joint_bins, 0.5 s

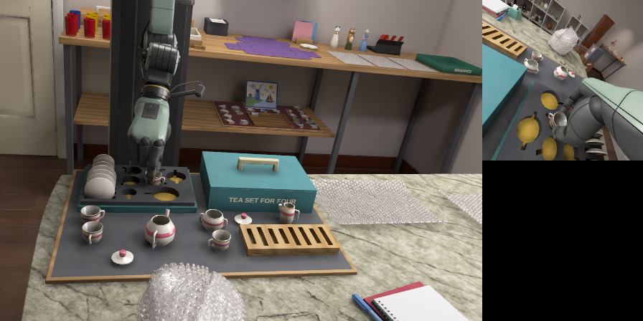R joints 9 -8 113 -8 -69 13, 515 -73 60, -1 1 -100, 93 -37 -1, 18, tips 20 30 149, 20 81 150, 8 54 76, -13 52 67. Torso joints 694. Base. Camera 1435 -238 557, -84 34 -43, 31 94 14

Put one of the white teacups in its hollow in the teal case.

128 128 125 128 131 129 44 127 119 130 127 137 130 128 128 128 128 128 128 128 128 128 128
